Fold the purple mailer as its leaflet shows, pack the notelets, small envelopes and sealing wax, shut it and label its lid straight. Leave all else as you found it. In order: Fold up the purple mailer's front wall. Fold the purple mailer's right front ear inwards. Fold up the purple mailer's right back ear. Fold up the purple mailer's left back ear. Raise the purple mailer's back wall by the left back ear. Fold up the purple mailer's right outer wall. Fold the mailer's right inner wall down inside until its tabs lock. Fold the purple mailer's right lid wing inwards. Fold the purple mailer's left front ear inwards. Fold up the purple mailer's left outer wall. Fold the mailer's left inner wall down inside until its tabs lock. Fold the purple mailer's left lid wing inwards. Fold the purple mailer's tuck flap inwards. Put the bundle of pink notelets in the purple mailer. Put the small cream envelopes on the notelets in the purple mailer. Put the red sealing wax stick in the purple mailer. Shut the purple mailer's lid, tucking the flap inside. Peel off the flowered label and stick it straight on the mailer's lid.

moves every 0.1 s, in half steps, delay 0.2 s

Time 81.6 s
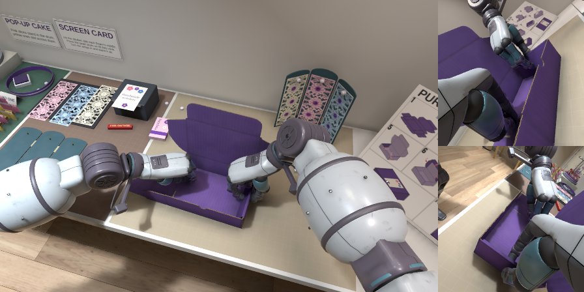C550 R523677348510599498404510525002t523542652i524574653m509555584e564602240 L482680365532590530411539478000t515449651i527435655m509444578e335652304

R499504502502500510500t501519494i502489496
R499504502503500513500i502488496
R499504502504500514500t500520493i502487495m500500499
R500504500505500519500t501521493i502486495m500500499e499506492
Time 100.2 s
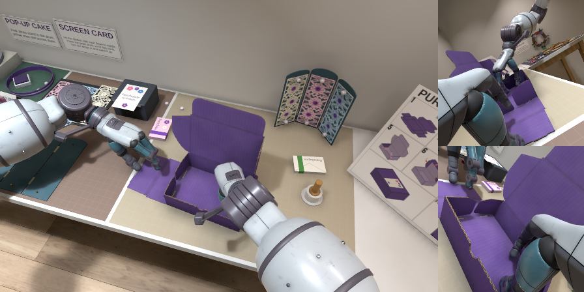C550 R510681349505599511485490598024t521527653i522589655m509554593e566605221 L452675373545587481418549531039t521484654i522404655m509445593e324636320

L508482496514476493500t501490499
L514476499507482501500t501490499
L520470498505490507500
L524464499500498510500t502491499
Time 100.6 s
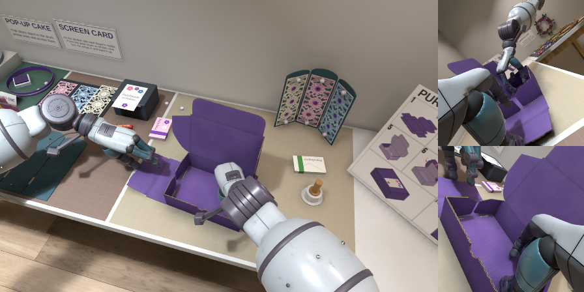C550 R510681349506599511485490598024t521527653i522589655m509554593e566605221 L452671372549587502415547525037t520482653i522404655m509445593e315636315

L525466495497502510500t501492499
L520476498
Lt501496499
Rt505499500 Lt501498500
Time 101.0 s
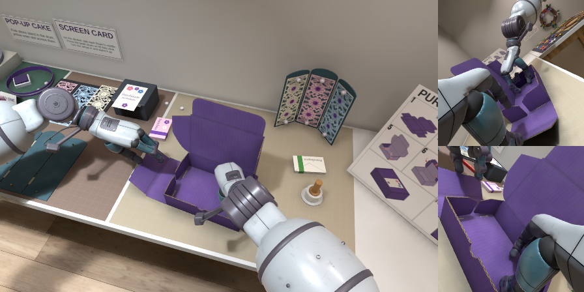C550 R510681349505599511485490598024t521527653i522589655m509554593e566605221 L456664371543590502412541524031t521476653i522404655m509445593e316631320

Lt501500500
L506502502499502502500t501501500
L517492498498502506500t501501500
L528482494498504509500t501501500
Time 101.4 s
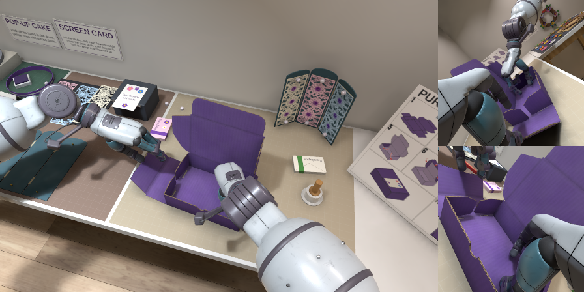C550 R510681349505599511485490598025t521526653i522589655m509554593e566605221 L456664371543590502412541524031t521476653i522404655m509445593e317631321

Rt505500501 L533478494498506512500t501501500
L533480494497508513500
L531482494497506510500e532476531
L523490498495506506500t500501501i500498500
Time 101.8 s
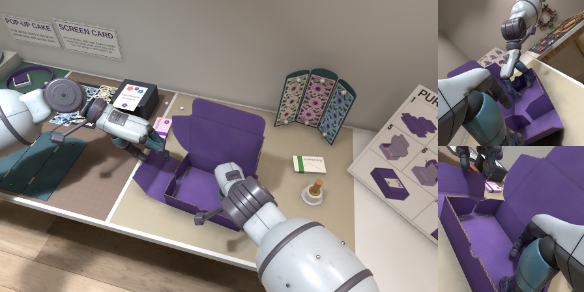C550 R510681349506599511485490598025t521526653i522589655m509554593e566605221 L461660370537593500410535527034t522479653i522404655m509445593e323627327

L493502515488514498500t500503501i500497500
Rt505500502 L459516531480520489500t500502500i500498500
L440528536481514479500t500504500i500496500
Rt505499502 L438538532484506472500t499502500i500499500
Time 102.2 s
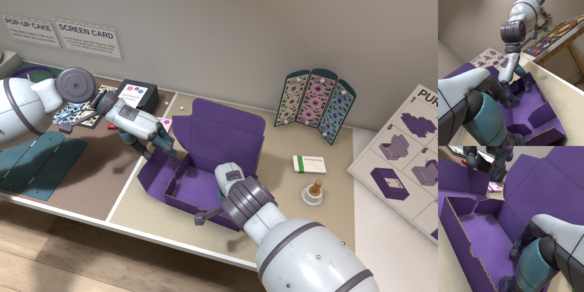C550 R510681349505599511485490598024t522527653i522589655m509554593e566605221 L462658370534594491412535532038t522482654i522402655m509445593e326626329

L446550525487502471500t499504500i500496500
L461554520489500473500t499501500i500499500
Rt505499500 L480554512489500478500t500504500i500496500
L494550508491500482500t500505500i500495500
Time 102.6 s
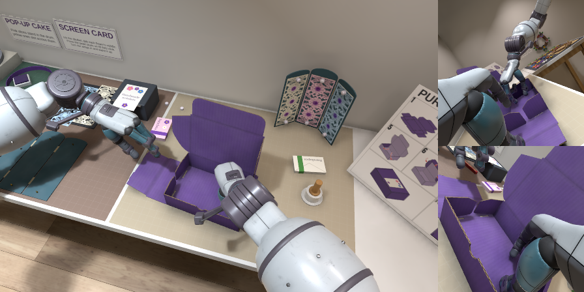C550 R510680349505599511485490598024t521527654i522589655m509554593e566605221 L450665375551584480423555532043t521485653i521399655m509445593e324635321

L501530506t500504500
L500514503
L500502503500498500500
Le493496502
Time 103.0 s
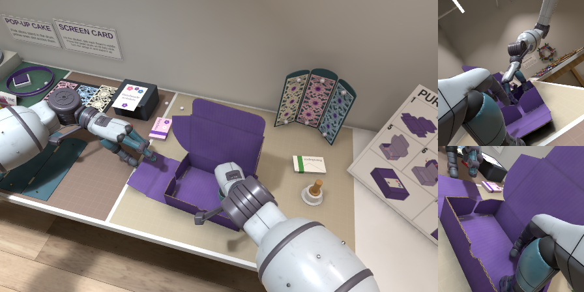C550 R510681349505599511485490598024t521527653i522589655m509554593e566605221 L449672376560576476429564529049t521489653i521394655m509445593e327639317

hold
hold
L511508499498502499500
L522510495
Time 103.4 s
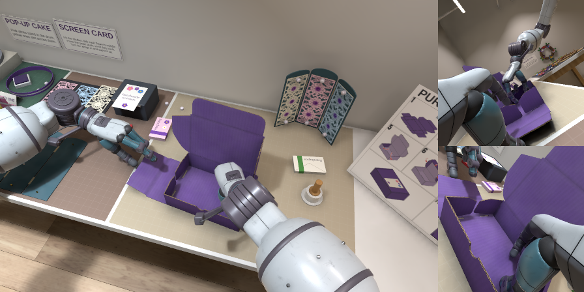C550 R510681349505599511485490598025t521527653i522589655m509554593e566605221 L449672376560576476429565528050t521490653i521394655m509445593e326638317

L532508493
L533506491498500499500
L537504489
L539504488500500500500
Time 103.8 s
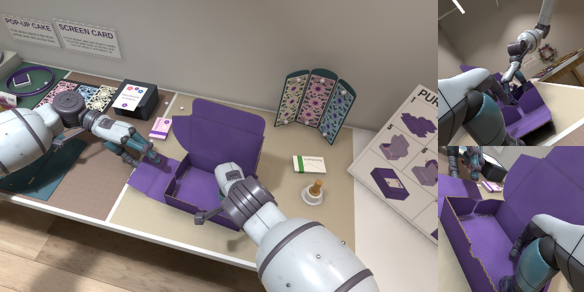C550 R510681349505599511485490598024t521527653i522589655m509554593e566605221 L453673374561576475430565529050t521490653i521394655m509445593e330640317

L543502486500500503500
L544502487502500504500
L543500486503500505500e514496509
L539496488504500508500e507490514
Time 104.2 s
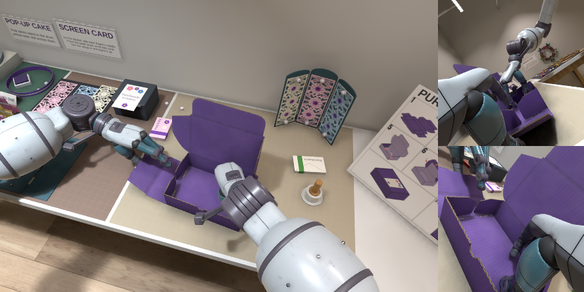C550 R510681349505599511485490598024t521527653i522589655m509554593e566605221 L461673371560576475429565529050t521490653i521394655m509445593e335641317

L533492491506500515500
L532488490508500519500i500502500
L532486490509498523500t500496500i500503500
L532490490510498526500t501489500i501510500m500500497
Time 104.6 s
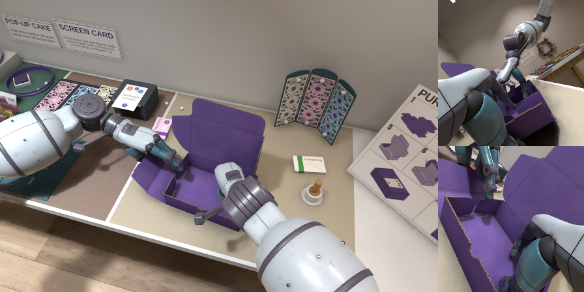C550 R510681349506599511485490598024t521527653i522589655m509554593e566605221 L468672368553582478424558531051t521491653i521394655m509445593e336638322

L533492491511500527500t501481499i501517499m500501496
L533496491510502529500t501480499i501518499
L533500491512500530500t501484498i502513498m500500496
L529504493512500530500t500504500i499493500m500500503e528454538
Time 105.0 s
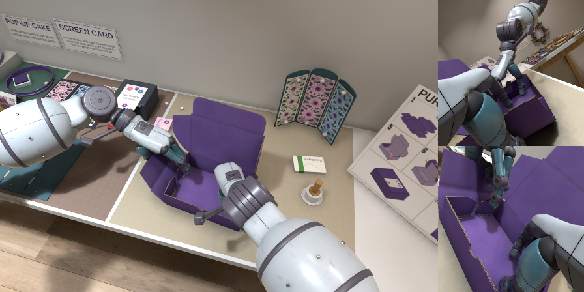C550 R510681349506599511485490598025t521527653i522589655m509554593e566605221 L474670365537592485415539535033t522480653i522407654m509446590e340630329

L522506495511500527500t499509500i498489501
L514502499508500522500t499507501i498493501m500501505
L489490507502500507500t499503501i499499501m500500502
L461470520496500492500t500499500
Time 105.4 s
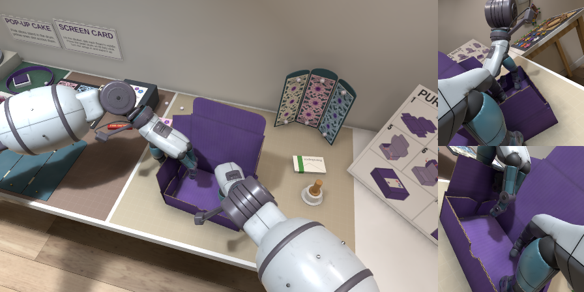C550 R510681349505599511485490598024t521527653i522589655m509554593e566605221 L478670364515599494409516537036t521482653i521405654m509446592e346622336

L437456526493500484500t500498500i500504500
L430446528491500480500i501507500
L428444529489500476500t500499500i501510500
L426450527489500476500i501511500
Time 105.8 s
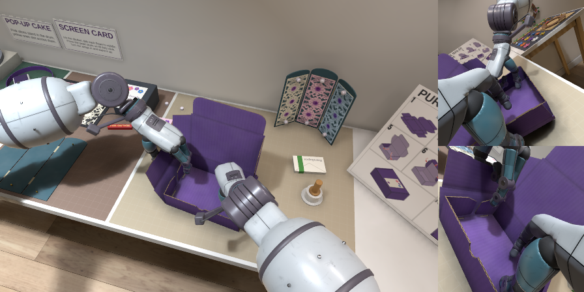C550 R510681349505599511485490598024t521527653i522589655m509554593e566605221 L470662367522597491410524537034t521481653i522407655m509446593e334622334

L421472531489500476500t500499500i501508500e435510472
L415496534489500476500t501490499i501506498m500499499e441514467
L416526537489500478500t500498500i500501500m500499500e454524465
L421548536490502481500t500497500i500503500
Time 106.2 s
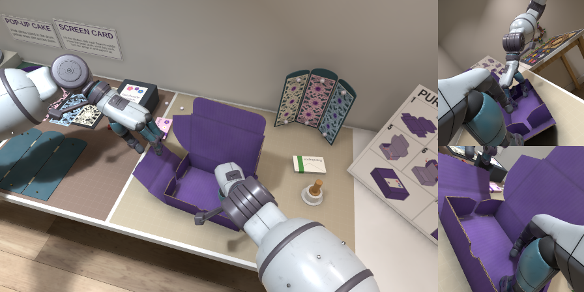C550 R510681349505599511485490598024t521527653i522589655m509554593e566605221 L454653372539591485416542534027t521480653i523419655m509446593e320624328

L442570527491502485500t500497500i500501501m500500501
L465580521495500488500t500492500i500503500
L487580510495500493500t500489500
L498564506497500497500
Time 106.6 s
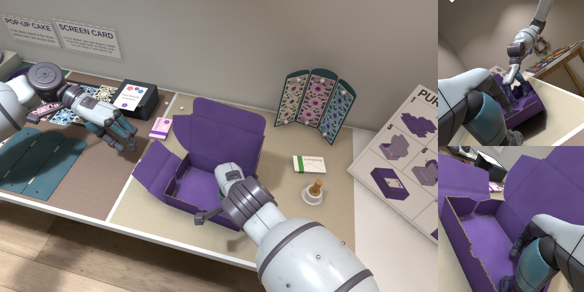C550 R510681349505599511485490598024t521527653i522589655m509554593e566605221 L439665378552583479423556532019t522473653i523421655m509446593e317631321

L503538503t501490498i502511497m500500498
Lt499500500i500500501m499500500e498500499
Lt500499501i500498501
L502502504500500500500t500498500i499500500
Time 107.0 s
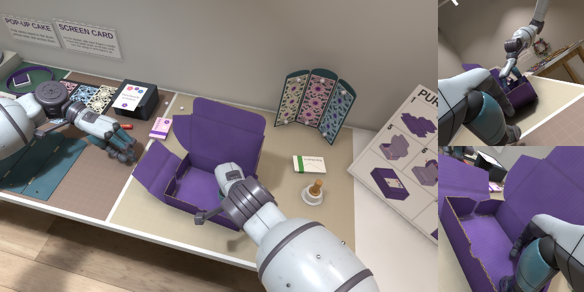C550 R510681349505599511485490598024t521527653i522589655m509554593e566605221 L438673378553582478424557531006t522463652i524427653m509446592e319634319

Lt501485496i502512495m501500496
L506502502t499500500i500496500m501500500
L525496495t499505501i499491502
L544488487
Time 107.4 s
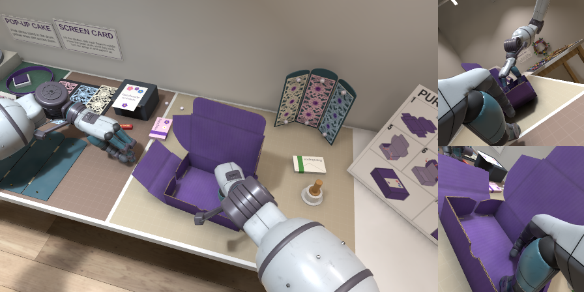C550 R510681349505599511485490598024t521527653i522589655m509554593e566605221 L438673378553582478424557531000t522456651i525432652m508446591e319634319

L551480485t500507501i499493501
L548474485t500501500i499499500e512496510
L545474486t500504500i499496500e512494510
L545478486t501500500i500500499e515496507
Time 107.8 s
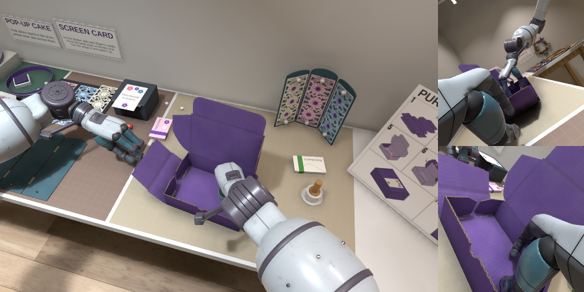C550 R510681349505599511485490598024t521527653i522589655m509554593e566605221 L447670375553582478424557531012t521465653i523419655m509446593e323634321

L547482484t500504500i499496500e519500505
L548486482t500501500i500499500e521502506
L550490484t500504500i499495500
L550494484t500506500i499491500
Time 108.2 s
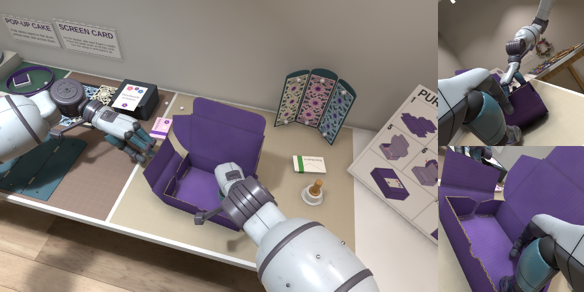C550 R510681349505599511485490598024t521527653i522589655m509554593e566605221 L456664372553582478424557531015t521467653i523417655m509445593e327634322

L548496485502500501500t500507500i499489500
L548498485502500504500i499491500
L545502486502500507500i499494500
L543510486504500511500
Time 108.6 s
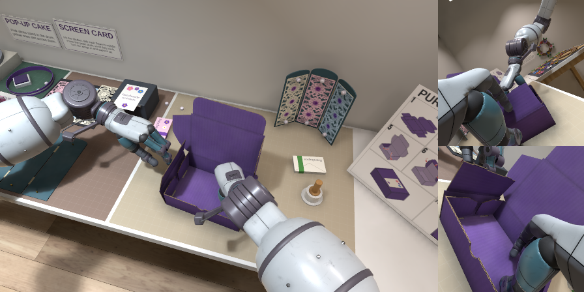C550 R510681349505599511485490598024t521527653i522589655m509554593e566605221 L467663367552583479423556532027t521474653i522407655m509445593e332634324

L539518488507500516500i499498500e519482521
L533520491509498520500i500499500
Rt505498500 L522522495509498523500i500501500
L515524497510500526500t500499500i500501500
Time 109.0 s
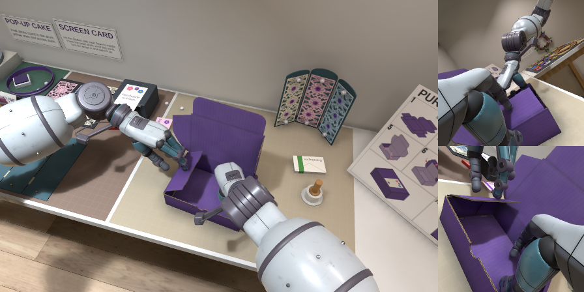C550 R510681349505599511485490598024t521527653i522589655m509554593e566605221 L474665364544588482419547534029t521475653i521405655m509445593e337631328

Rt505498501 L510524500509500523500i500505500
L508524499509500520500t500497500
L507522501508500522500t500496500i500505500
L508520499508500525500t500496500i501505500
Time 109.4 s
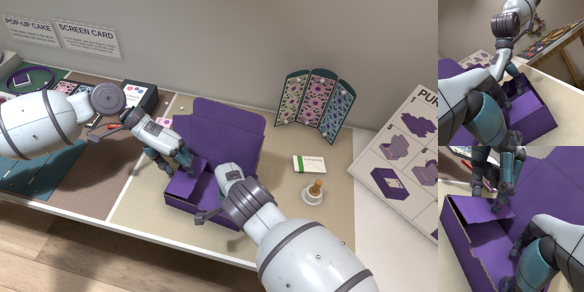C550 R510681349505599511485490598025t522526653i522589655m509554593e566605221 L476669363529595489412531536027t521474653i522407655m509446593e340626332

L509518502509500523500t500496500i500499500
Rt505499501 L507518501509500523500t500497500i500498500e522470523
L503518503509500523500t500496500
L503516503509500523500t500496500
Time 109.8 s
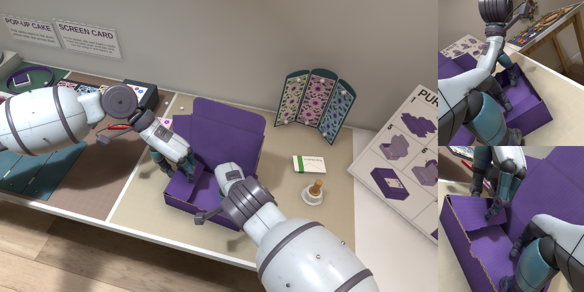C550 R510681349505599511485490598024t521527653i522589655m509554593e566605221 L477674363510599496408511538021t521469653i522409655m509445593e345620337

L500512503506500521500t500496500
L499506504506500518500t500496500
L499506504506500515500t500497500
L503504505504500511500t500497500
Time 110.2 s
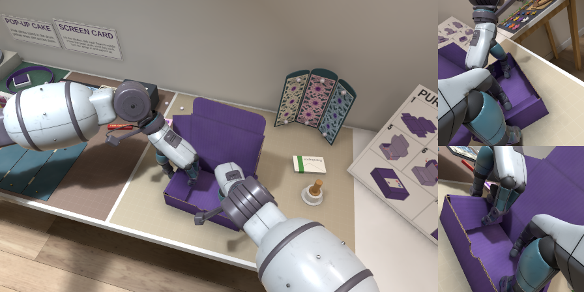C550 R510681349505599511485490598024t522527653i522589655m509554593e566605221 L476675363497600501407497538018t522465653i522408655m509446593e350616340

Lt500497500
L502504504t500497500
L500504503502500501500t500497500
Lt500497500
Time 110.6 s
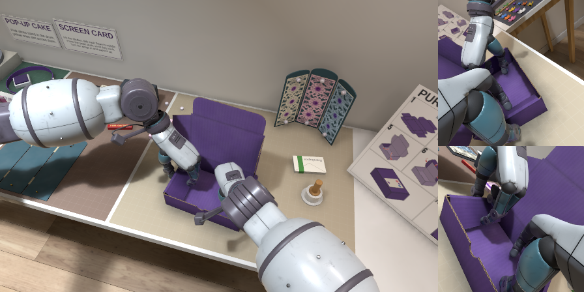C550 R510681349505599511485490598024t522527653i522589655m509554593e566605221 L476675364491599503408490538014t522461653i522408655m509446593e352614341

Lt500497500
Lt500497500
L502504504498500499500t500497499i500505499
L502504504498500496500t500495498i501508499m500500498
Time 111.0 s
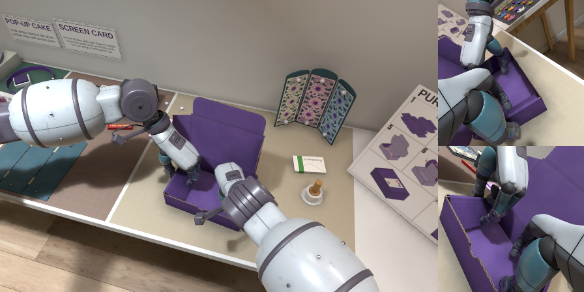C550 R510681349505599511485490598024t522527653i522589655m509554593e566605221 L476675364490599504408489538012t522459653i522408655m509446593e352614341

L500504503497500495500t500494498i501509499m500500496
L500504503t500493498i501508499
L500504503498500496500t500492498m500500496
L503502503498500496500t501491497i501506499
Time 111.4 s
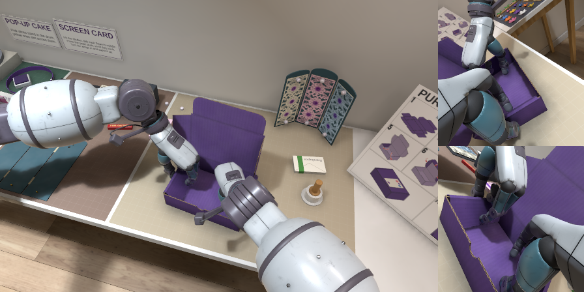C550 R510681349505599511485490598025t521527653i522589655m509554593e566605221 L476676364493600503408493538007t522457653i523414654m509445589e350615341

L503502503498500496500t501489497i501506499m500500497
L503502503497500495500t501489497i501507499
L500502503496500492500t501488497i501507499m500500498
L500504503495500488500t501486496i500507499
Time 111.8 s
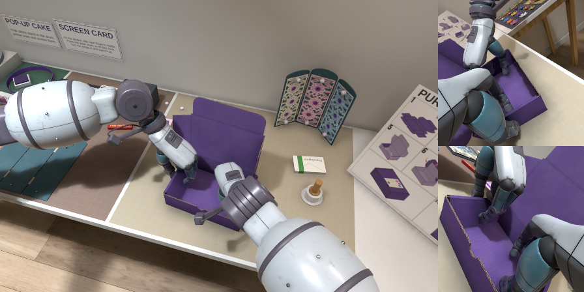C550 R510681350505599511485490598025t521526653i522589655m509554593e566605221 L475676364497600501407497538003t522455652i523418654m509445586e349616340

L500502503491500480500t501485495i500507498m500500499
L497502503489502473500t502484495i501508498m500500499
L496502505487502469500t502483495i501508498m500500499
L496502505487500469500t502483494m500500498
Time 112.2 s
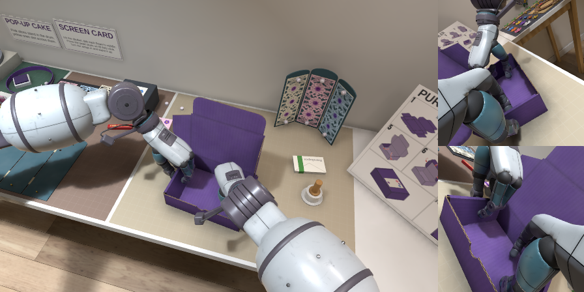C550 R510681350505599511485490598025t521526653i522589655m509554593e566605221 L475676364510599496408511538000t522453652i524422653m509445585e344621336

L496502505487498471500t502482494i501509498e477534471
L498502506489500473500t503482494i502512497
L500502503492500481500t503482493i502513496
Lt503481493i503515496m500499499
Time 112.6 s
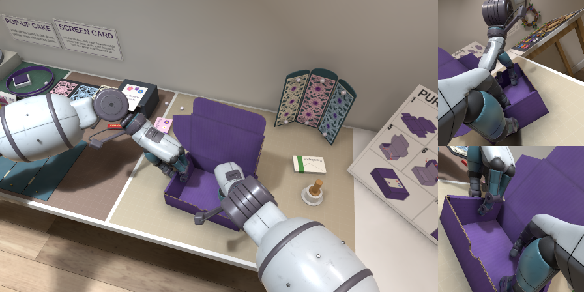C550 R510681350505599511485490598025t521526653i522589655m509554593e566605221 L474676365530595488413533536000t522450652i523420654m509445583e339629330

L508502499502500510500t503480492i503516495
L513502497510502526500i502517494m500499498
L514506496513502534500t503479492i502518494
L514510496514500537500t503478491i502518494
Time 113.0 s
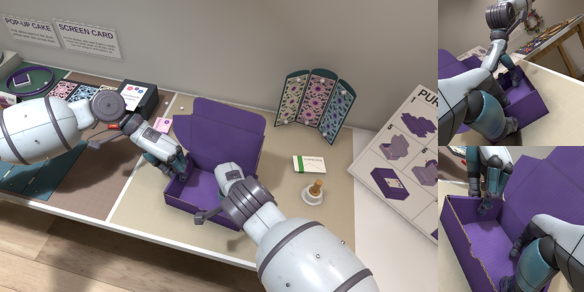C550 R510681350506599511485490598025t521526653i522589655m509554593e566605221 L474676365525596490411527537000t522450652i524421654m509444582e340627332

L513518497514500537500t504476490i503518494m500500499e538456536
L513528497514500537500t504474489i503518494m500500499e544460531
Rt505499501 L511536496513500534500e549468525
L510544498512500533500t502474489i503519494m500500499
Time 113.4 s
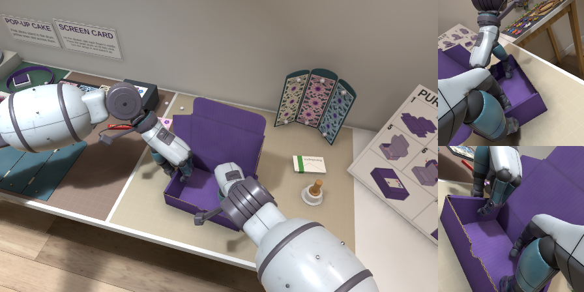C550 R510681349506599511485490598024t521527653i522589655m509554593e566605221 L475675364501600500407501538000t523452653i524423652m509444580e347617339

L506550499510500529500
L503554500508500522500
Rt506497501 L499554502
hold
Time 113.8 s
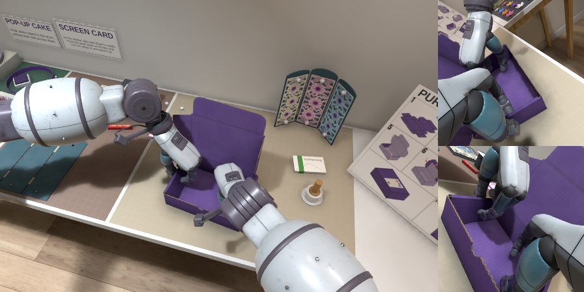C550 R510681349506599511485490598022t521529653i522589655m509554593e566605221 L476676364484598508409483537000t523456653i525427650m509444579e355611342

hold
Rt506495501 L493536505497500500500t502476492i502511498
L493524505495500496500t501492498i501504499
L496514505494500495500t500501500i500501500
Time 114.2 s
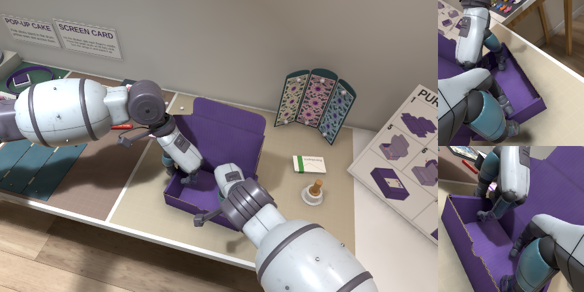C550 R510681349506599511485490598023t521528653i522589655m509554593e566605221 L476677364484598508409483537001t522457654i524426651m509444579e355612342

Rt507495502 L496508505497500495500t500501500i500500499
L499502504498502496500t500501500i500499500
L500498503t500493498i498492503m499501513
L500500503498500499500t501483495i500503501m499501511
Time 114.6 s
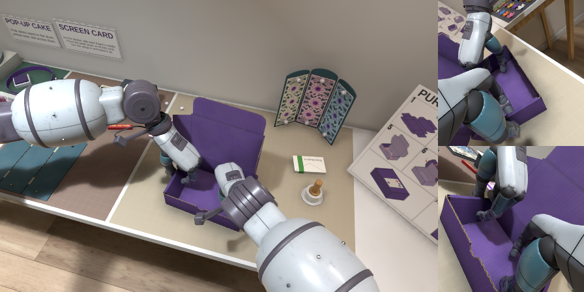C550 R510680350505599511485490598024t522527654i522589655m509554593e566605221 L476676364489599505408488538004t522459654i524424651m509444579e352613342

L500502503t502474491i502515497m500501505
Rt505497501 L502502501497500497500t503473490i504523493m500500496
L504500501497500495500i504522492m500500496
L502500501494500485500t503474490i504522492m500500496
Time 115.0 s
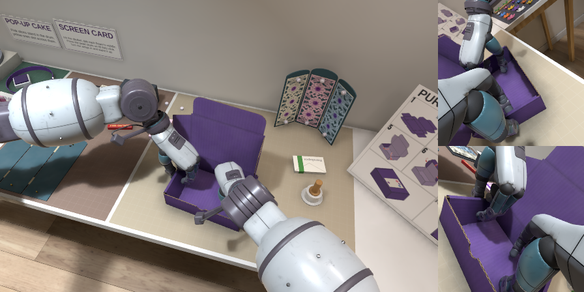C550 R510680350505599511485490598025t522526654i522589655m509554593e566605221 L475676364491600504408490538000t522454653i524424653m509446586e351614341

Rt505498500 L499500502491500477500m500500496
L499500502487500471500t502475490i502516494
Rt505499500 L499500502486502470500t502475490m500500496
L499500502487502469500m500499497
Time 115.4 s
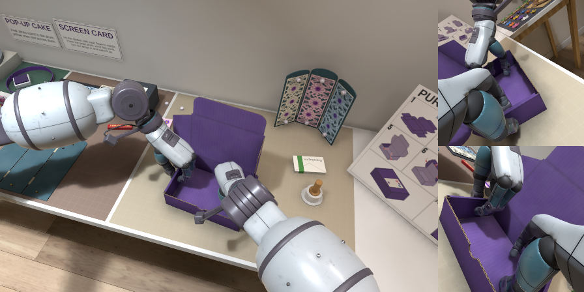C550 R510680350506599511485490598026t521525653i522589655m509554593e566605221 L475676365505600498407505537000t522452652i525431651m509446582e345619338

L497500503487500469500e470536470
L496502502487500469500i503515494m500499499
Rt505500501 L497502503489500473500
L499504502492500481500
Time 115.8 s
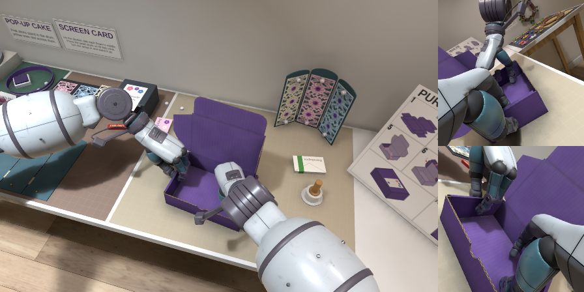C550 R510680350505599511485490598025t521526653i522589655m509554593e566605221 L474675365526596489411528536000t521450652i525429652m509445579e339626332

L504500501496500492500t503478491i503517492
Rt504500501 L507500498502500510500
L511500496510502526500
L514502496512502533500
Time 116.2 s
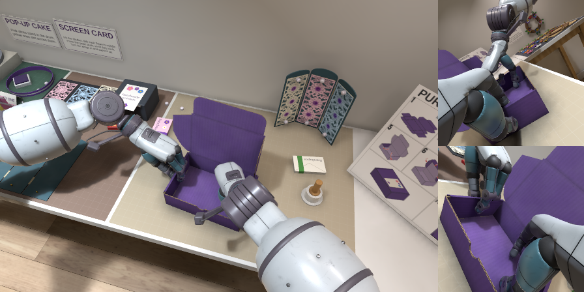C550 R510681350506599511485490598025t521526653i522589655m509554593e566605221 L474676365530594488412533535000t522450652i525428652m509444579e339628330

L514508496513500534500
L514514496515500535500e538454536
L514522496515500535500e545458534
L514530496513500534500e551466526
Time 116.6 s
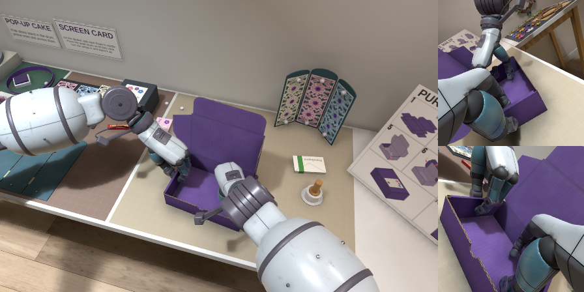C550 R510681349506599511485490598024t521527653i522589655m509554593e566605221 L474676365507600498408507537000t522450652i526429651m509444579e345619338

L511538496512502533500t503476490i502514495
L510542498508502528500
L507544498505500519500
L506534499502500510500
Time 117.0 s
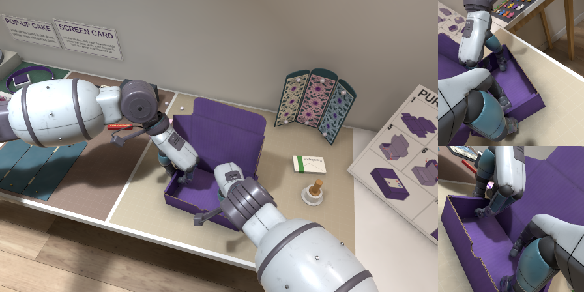C550 R510681349506599511485490598024t520527653i522589655m509554593e566605221 L475678364485599507409484537000t522451652i526431650m509444579e354612342

hold
hold
L497510503493500489500t501486495i500506498
L495492506489500478500t500499500i500501500
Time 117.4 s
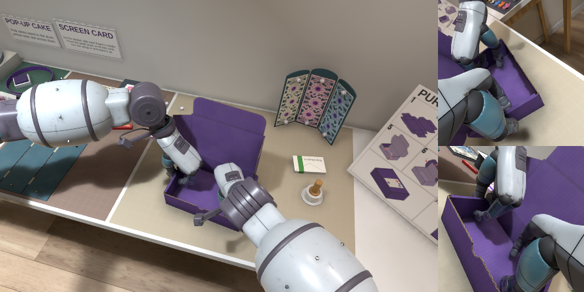C550 R510681349506599511485490598023t520528653i522589655m509554593e566605221 L475679364482598508409480537000t522452653i526432650m509444579e356611343

Rt506498500 L495478506489500473500t500501500i501500500
L498462506491500477500i501500500
Rt505498500 L500444503496498486500t500501499i500500499
Rt505499501 L499434502498494496500
